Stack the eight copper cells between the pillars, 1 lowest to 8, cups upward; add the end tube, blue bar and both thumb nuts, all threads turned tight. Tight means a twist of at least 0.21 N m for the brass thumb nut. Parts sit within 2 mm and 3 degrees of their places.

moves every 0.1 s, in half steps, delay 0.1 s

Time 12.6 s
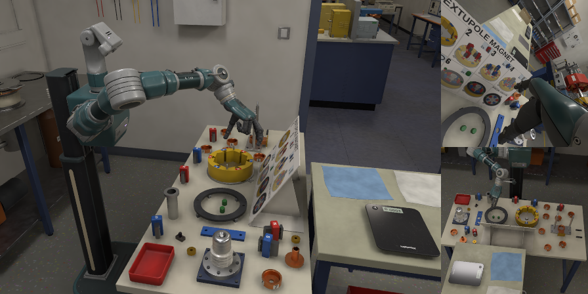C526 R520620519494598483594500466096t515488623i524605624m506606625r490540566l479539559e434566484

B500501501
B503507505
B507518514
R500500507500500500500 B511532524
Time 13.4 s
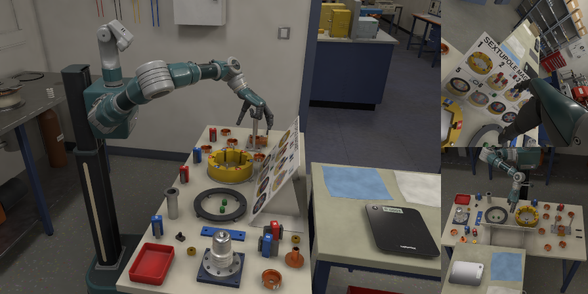C526 R535620557496598483597500477096t515488623i524605624m506606625r490540566l479539559e451566508

B519557542
B516552538
B514543532
B511532524
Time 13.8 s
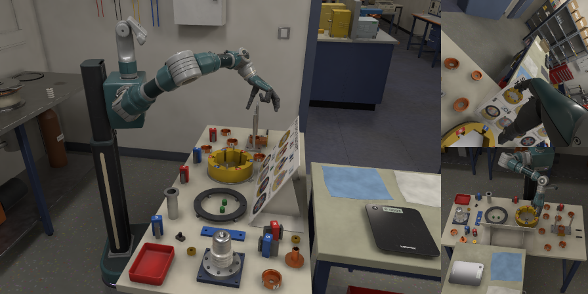C526 R546620600498598483599500489096t515488623i524605624m506606625r490540566l479539559e469566541

B507519514
hold
hold
hold
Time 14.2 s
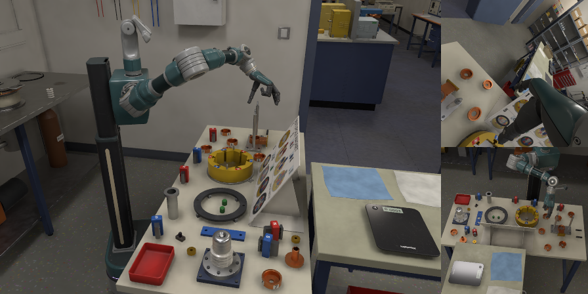C526 R548620613499598482600500493096t515488623i524605624m506606625r490540566l479539559e474566555

hold
hold
hold
hold
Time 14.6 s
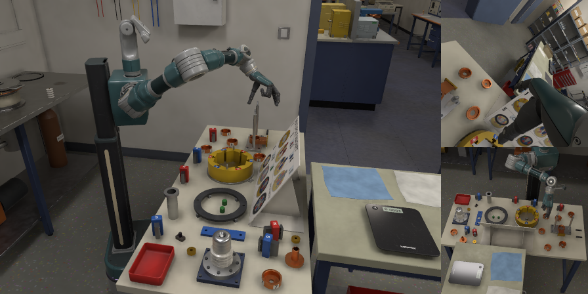C526 R548620612499598483600500492096t515488623i524605624m506606625r490540566l479539559e474566555

hold
hold
hold
R494490498t500504501i500493501m500496500
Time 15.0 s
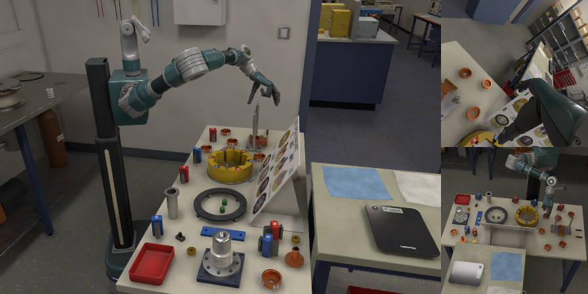C526 R548620612499599483600500492096t515488623i524605624m506606625r490540566l479539559e474566555

R487484494t500509501i500492501m500491500
R477496487t500511501i500493501m500489500
R473520483t500506500i500495500m500495500
R480552486500498500500t500501500i500499500
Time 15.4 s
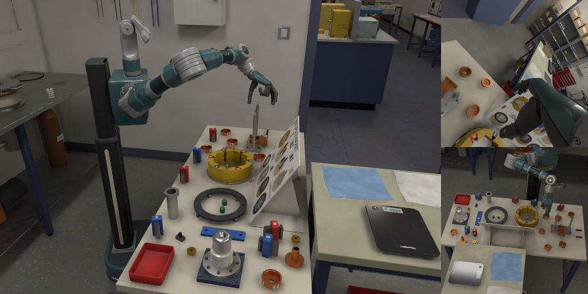C526 R545619610499599483600500493084t515498624i524597626m506597625r490540566l479539559e473565553

R491576496t500508501i500495500m500496500r500501499e511524488
R500590507500498500500t500501500i500499500m500498500r500501500e520528502
R505594513e526532511
R507596515500498500500e534550507
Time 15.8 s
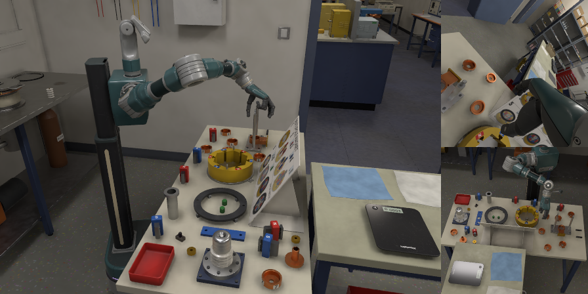C526 R544636609499599483600500494077t515501625i524593626m506594625r490540566l479539559e475570550

R505596513e538562504
R508596513500498500500
R507596515
R507590515499498497500
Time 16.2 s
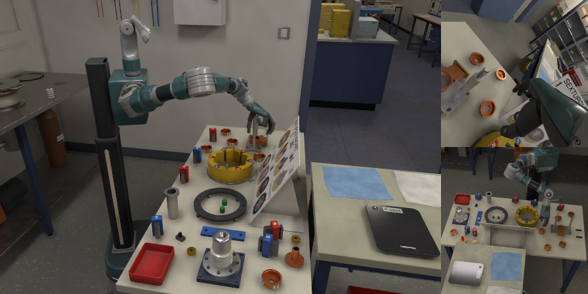C526 R546657612498598483600501495080t515499624i524594626m506595625r490541566l479539559e482581552

R505584513499496497500
R504564508e518552505
R502542504e511542498
R499518502
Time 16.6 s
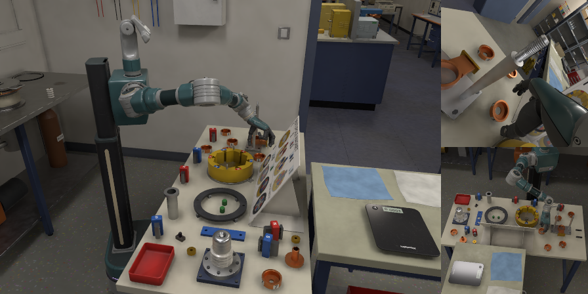C526 R548673614499598482600500497080t515499624i524594626m506595625r490541566l479539559e487591555

R496504502
hold
hold
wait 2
R499498502
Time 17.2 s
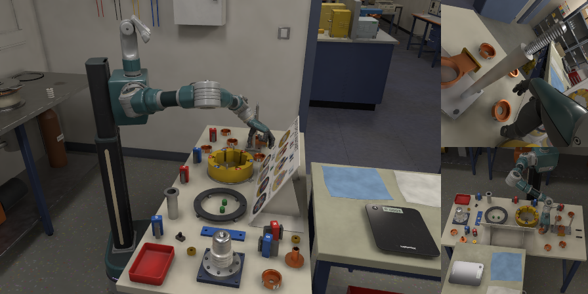C526 R548675614500598482600500497080t515499624i524594626m506595625r490541566l479539559e488594555

R500498500
hold
hold
hold
R498524496t500506500i500496500m500495500
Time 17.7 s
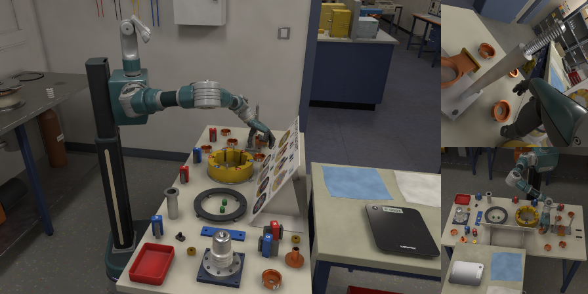C526 R548674613500598482600500497080t515499624i524594626m506595625r490541566l479539559e488594555

R498548492
R498558492t500506500i500496500m500495500
R499548497t500505500i500496500m500495500
R496532502t500505500i500496500m500495500
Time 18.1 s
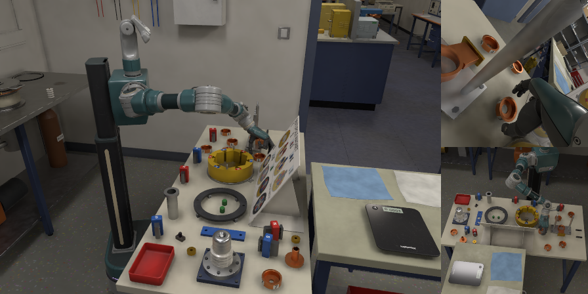C526 R548684612499598482600500497069t515505624i524590626m506589625r490541566l479539559e489599555

R496516502t500505500i500496500m500495500
Rt500505500i500496500m500495500
Rt500505500i500496500m500495500
R499500502t500504500i500495500m500495500
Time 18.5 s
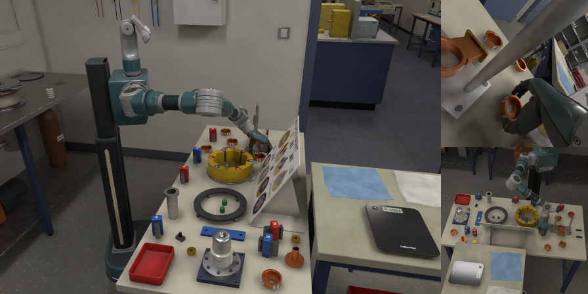C526 R548687612500598482600500497058t515511624i524585626m506583625r490541566l479539559e490602555

Rt500499500i500495500m500495500
Ri500495500m501500500
Ri500495500
Ri500499500m500501500
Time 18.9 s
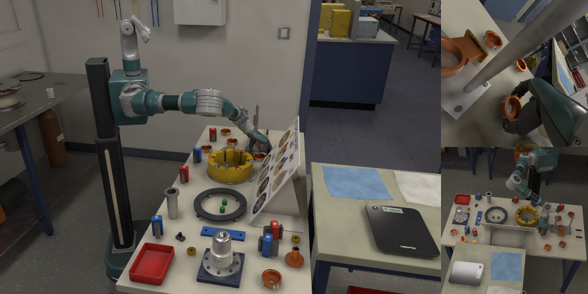C526 R548687612500598482600500497055t515510624i524579626m506581626r490541566l479539559e490602556

Rt500508500i500498500m500496499r500500499
Rt501516499i500495499m499492498r500500497l500501498
Rt501521498i499491499m500490498l501500497
Rr500500497l501500497
Rt501520497i499489498m500489498r500500497l501500498
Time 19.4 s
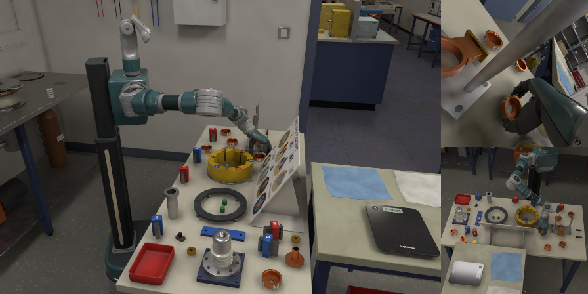C526 R548688612500598482600500497052t515512624i524579625m506580625r490541564l479539558e490602556

R499496502r500500497l500500498e501494506
R501480503r500500497l500500498
R506460509i499490499r500500497l500500498
R519436522500502500500
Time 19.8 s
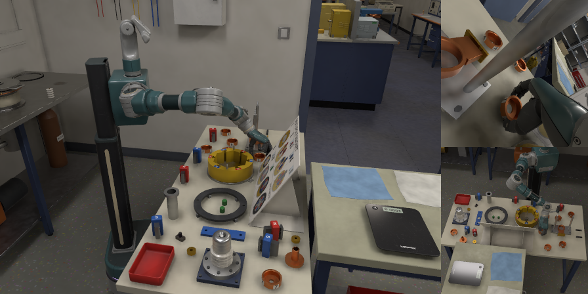C526 R548687612499598482600500497051t515512624i524578625m506579625r490540561l479539555e490600556

R531420533500504500500t502520497i499491499m500490498r500501497l500501498
R540412544500506500500e508466545
R541418550500506500500e509466555
R538430561500506500500
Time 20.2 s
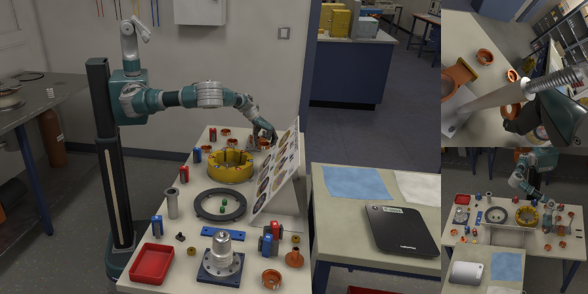C526 R555671618499598482600500494051t515512624i524578625m506579625r490541558l479540552e490594561

R531444568500508500500r500501499l500501499
R516468582500510500500
R500492592501510498500
R478512592499508497500r499501499l500501499e509512586
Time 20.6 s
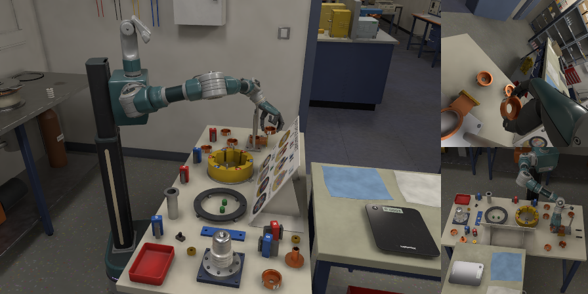C526 R562660632497598483599501488051t516512624i524578625m506579625r490542557l478541551e493591576

R459524581499508497500e503508573
R440534563501508498500
R432540543500508500500
R444538525
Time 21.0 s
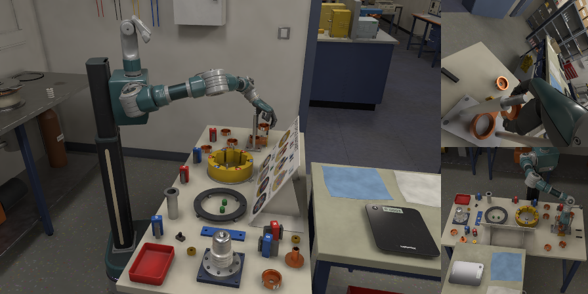C526 R555665650497599483598500482051t516512624i524578625m507579625r490543556l478542550e494593591

R464530514500502500500
R484516506
hold
hold
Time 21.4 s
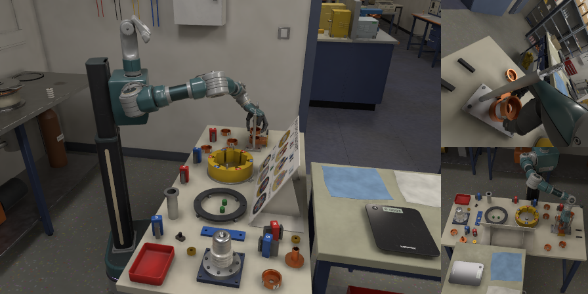C526 R547672653496599483598500480051t516512624i524578625m507579625r490543556l478542550e495596593

hold
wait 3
R496510502
R494524501
R494530501
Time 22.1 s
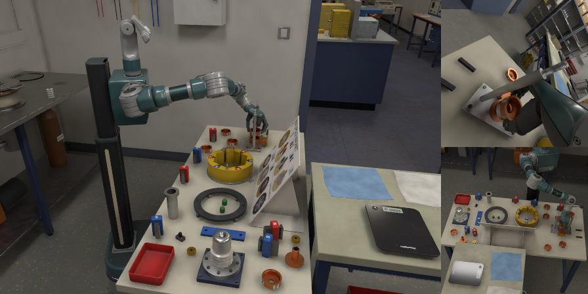C526 R547673653496599483598500479051t516512624i524578625m507579625r490543556l478542550e495596593

R497524501
R499516502
R496510502
hold
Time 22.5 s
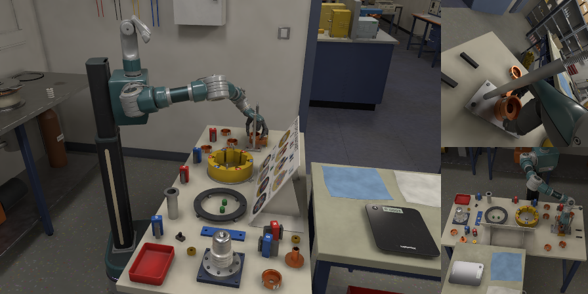C526 R546679653496599483598500480051t516512624i524578625m507579625r490543556l478542550e495600594

Rt500519497r500501500
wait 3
Rt500510499i499495499m500495499
Rt501500500i500499500m500499500
Rt500499500i500501500m500501500
R499494502t500498500i500501500m500501500
R499482502t500498500i500502500m500502500
R494470501t500497500i500502500m500502500
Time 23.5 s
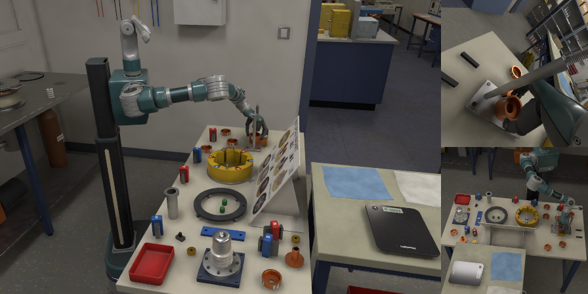C526 R546678653496599483598500480055t516511624i524581625m506582626r490543556l478542550e495600594

R477466506500502500500t500493500i500509500m500508500r500498503l501499503
R456468511t500489500i500513500m500512500r500499503l500499503
R432470511498504499500r500498507l501498506
R415478500498506499500r500499504l500499503
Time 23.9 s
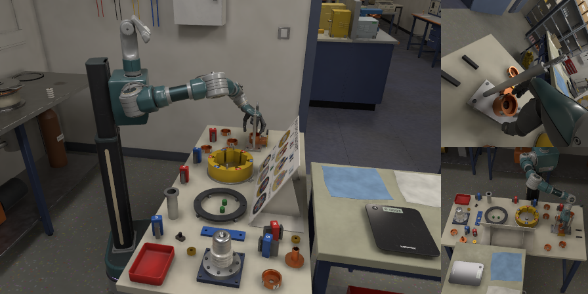C526 R542672654496599484598500479070t516504625i524589626m507589626r490542558l478541553e495596593

R413490474500508500500t499499500
R420500447500508500500r500500502l501499503e497482459
R434508430500508500500e496484446
R447514422499510502500r500500502e496492439
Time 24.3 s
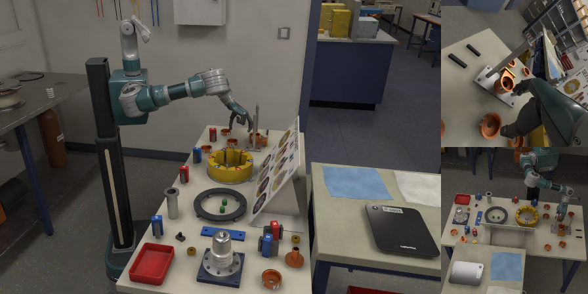C526 R524670650496599483597499474080t515499624i524594625m507594626r490541562l478540556e494591587

R452518418499510502500r500500502l500500502
R454520419499508502500
R463522438
R476522461499504502500r500499501
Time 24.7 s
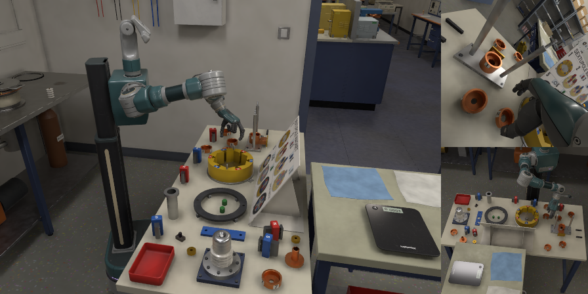C526 R513673633495599484595500468080t515499625i524594625m507594626r490541565l479539559e493591574

R489512485
hold
hold
hold
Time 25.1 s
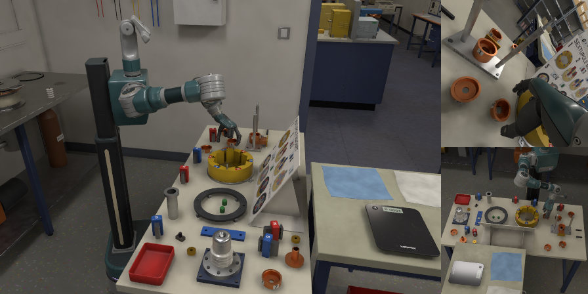C526 R510676627494598484594501466080t515499625i524594625m507594626r490540566l478539560e492592570

hold
R498522503t500504500i500495500m500495500
R498544503e508522513
R498552503t500504500i500495500m500495500
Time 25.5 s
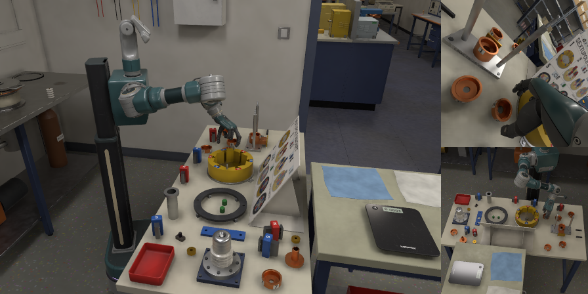C526 R510679628493598484594501466076t515501625i524592625m507592626r490540566l478539560e493593570

R496544502t500504500i500495500m500495500
R496530502t500504500i500495500m500495500
R497514501499500497500t500504500i500495500m500495500
Rt500504500i500495500m500495500
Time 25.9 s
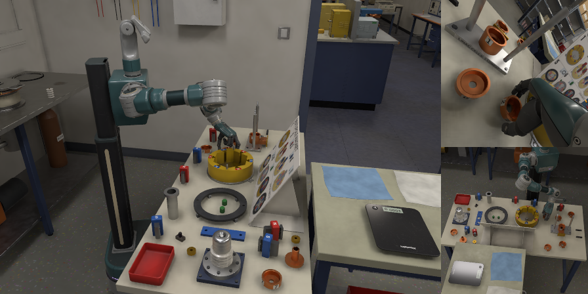C526 R510688628494598484594501466065t515506625i524586625m506586626r490540566l478539560e494599573

Rt500504500i500495500m500495500
Rt500504500i500495500m500495500
Rt500504500i500495500m500499500
Rt500504500i500495500
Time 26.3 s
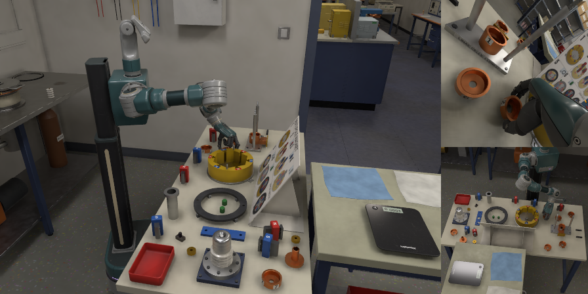C526 R510688628494598483594500466055t515510625i524580625m506581626r490540566l478539560e494599573

Rt500501500i500499500m500499500
Rt501507500i499497500m500495499r500500499l500500499
Rt501515498i499493499m500492498r500500497l501500497
Rt501520498i499491499m500490498
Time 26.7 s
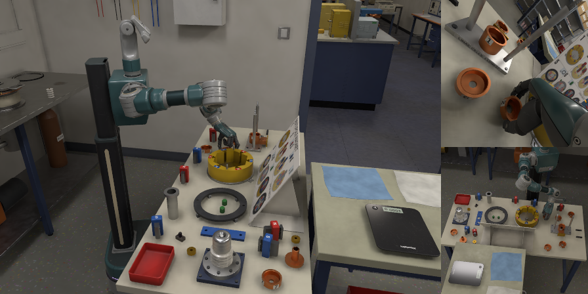C526 R510688628494598483594500466053t515511625i524579626m506580625r490540566l478539559e494599573

Rr500500497l501501497
Rt501520497i499489498m500489498r500500497l501501497
hold
R499496502r500500497l500500498
R503484507500498500500r500500497l500500498
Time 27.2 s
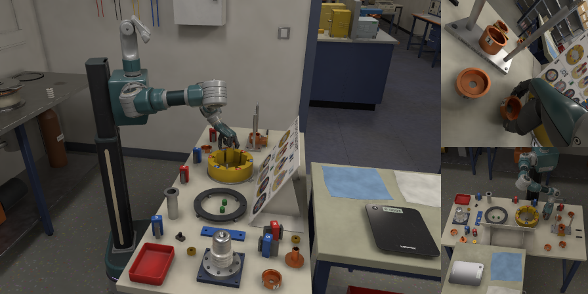C526 R510688628494598483594500466051t515512625i524578625m507579625r490540561l479540555e494599573

R507468515
R519454535500496500500r500501498l500501498
R532448556500494500500e499472533
R544448570500494500500e500476546
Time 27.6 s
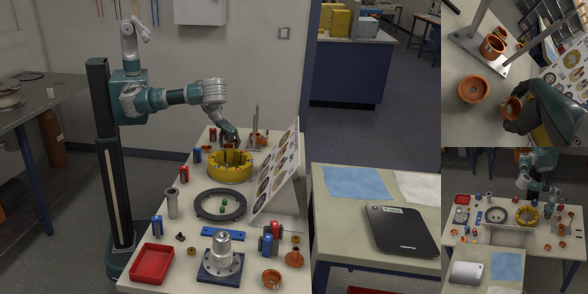C526 R513682631494598484595500468051t515512624i524577625m507579625r490540558l479540553e494596574

R547454576500492500500r500501499l500501499e500484549
R550458576500492500500e500492553
R552458572500492500500e500496553
R557462561500492500500r499501499e498496545
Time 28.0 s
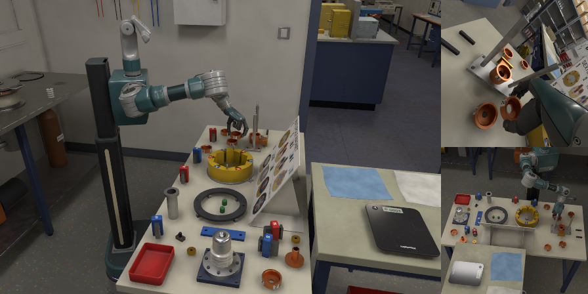C526 R523673646495598483596500473051t515512624i524577625m507579625r490541557l478541552e494592585

R566470545501492498500
R573480521501494498500
R570490500
R556502490501498498500
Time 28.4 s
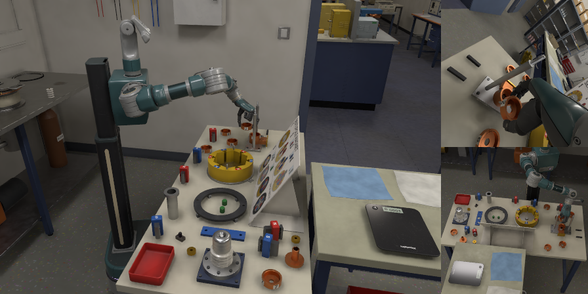C526 R538666656496598483598500478051t515512624i524577625m507579625r490542556l478542551e494593593

R534508489
R515506493
hold
hold
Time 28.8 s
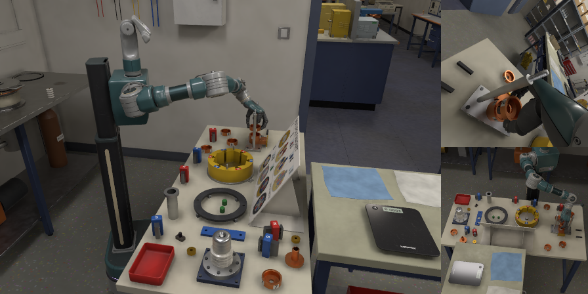C526 R547667653496598483598500479051t515512624i524577625m507579625r490542556l478542551e495595592

hold
hold
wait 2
R498512503
R498526503e502512508
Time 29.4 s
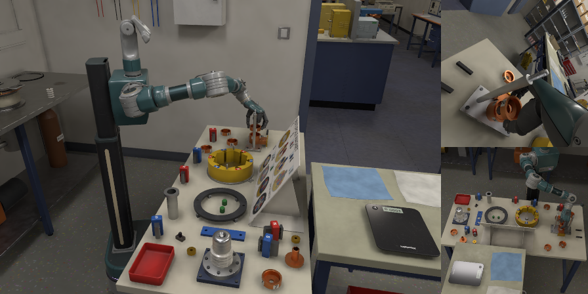C526 R547667653497599483598500479051t515512624i524577625m507579625r490542556l478542551e495595592

R497530501e503516509
R497524501e503514507
R497516501
R496508502
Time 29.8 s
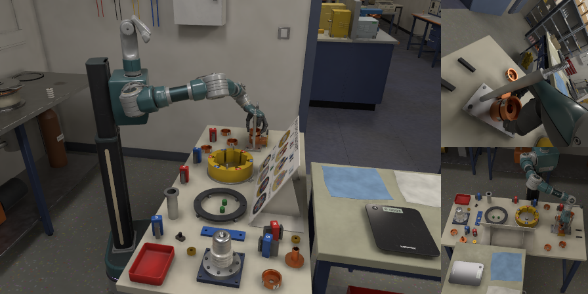C526 R547673653497599483598500479051t515512624i524577625m507579625r490542556l478542551e495598593

hold
hold
R499500502
hold
hold
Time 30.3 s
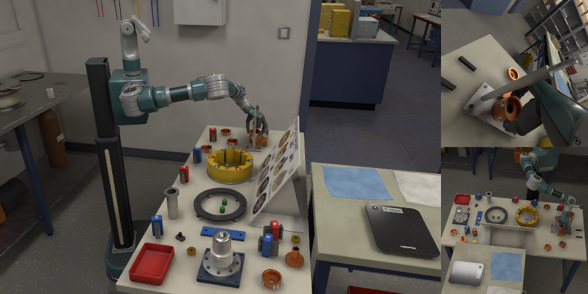C526 R547674653497599483598500479051t515512624i524577625m507579625r490542556l478542551e495598593

hold
Rt501510499i499495499m500495499
Rt500501500i500500501m500499500
R497498501t500499500i500501500m500501500
R497496501t500499500i500502500m500502500
R497484501t500498500i500502500m500502500
R496472502t500498500i500503500m500503500
R483466507t500492500i500509500m500509500r500498502l500499501
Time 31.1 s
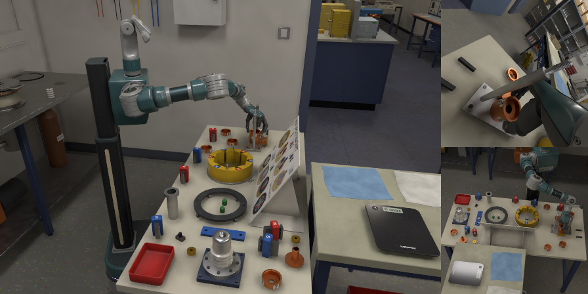C526 R547672653497599483598500479057t515509624i524580625m507581626r490542556l478542551e495598593

R464468509499504502500t500489500i500514500m500513500r500498506l501497503
R440472512500508500500t500492500l501498505e494476505
R423478510500508500500l500499503e494476505
R409488498498510499500r500500502l500500502e495480497
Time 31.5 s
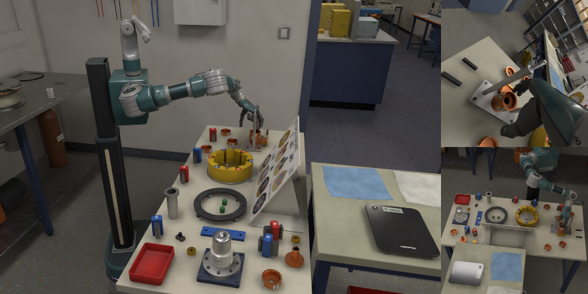C526 R538666655496599484597500476079t515499625i524594626m507594626r490540562l479539555e494593593

R405498483500512500500i499500500r500500502l500500502e497484491
R407508470500512500500e498490482
R411514460499512502500r500500502l501500502e499496480
R411516456499510502500t500501500r500500502l501500502e500500478
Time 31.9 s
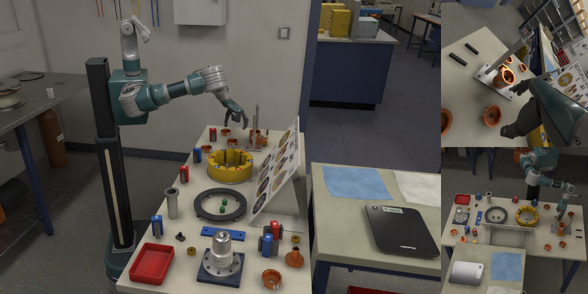C526 R518667651495599484595499468080t515499624i524594626m507594625r490540564l478539557e493589591

R413518454499510502500e501502477
R413520454500508500500e502504480
R413522454499506502500l500500501e502506487
R416522456499506502500
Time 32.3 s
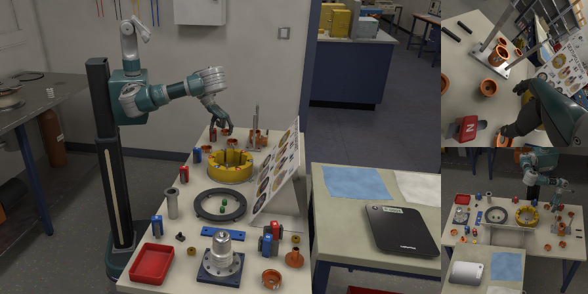C526 R499671642494599485592500462079t515500624i523594626m507594625r490540566l479539559e493589586

R424524462
R444522471500504500500
R465520483
R483512493
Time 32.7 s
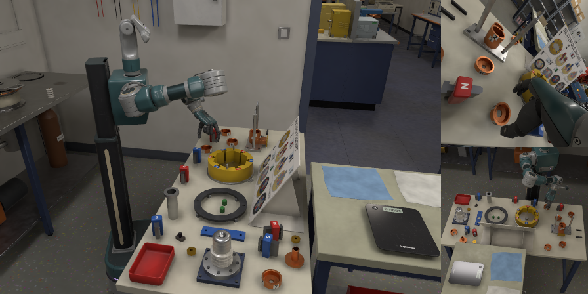C526 R485676634493599485591500459079t515500624i523594626m507594625r490540566l479539560e494592585

hold
hold
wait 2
R498522503t500504500i500496500m500495500
R498544503
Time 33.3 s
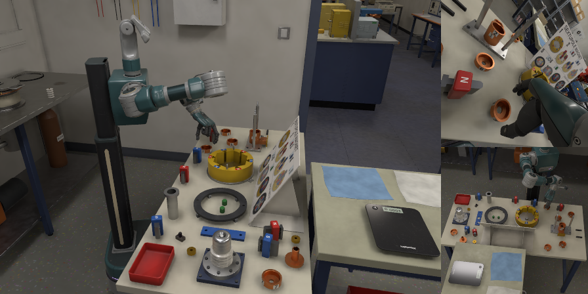C526 R484677634493599485591500459079t515500624i523594626m507594625r490540566l479539560e494593585

R496550502t500504500i500496500
R496542502t500504500i500496500m500495500e503524517
R496528502t500504500i500496500m500495500
R499516502t500504500i500496500m500495500
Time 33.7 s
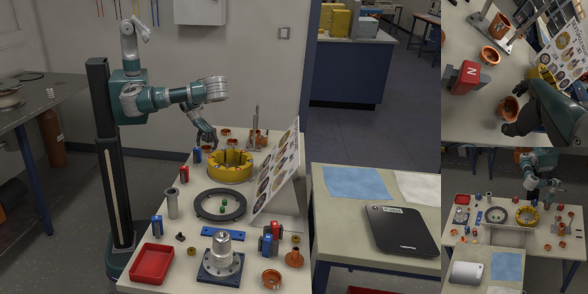C526 R484686634493599485591500459070t515504625i523589626m507589626r490540566l479539560e496599588

Rt500504500i500496500m500495500
Rt500504500i500496500m500495500
Rt500504500i500496500m500495500
Rt500504500i500496500m500495500
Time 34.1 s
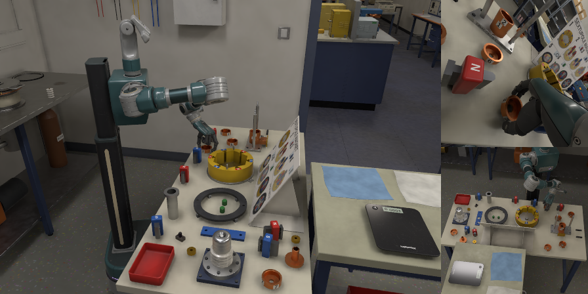C526 R484688634493599485591500459059t515509625i523584626m507582626r490540566l479539560e496600589

Rt500504500i500495500m499500500
Rt500499500i500495500
Ri500495500
Rt500504500i500498500m500497499
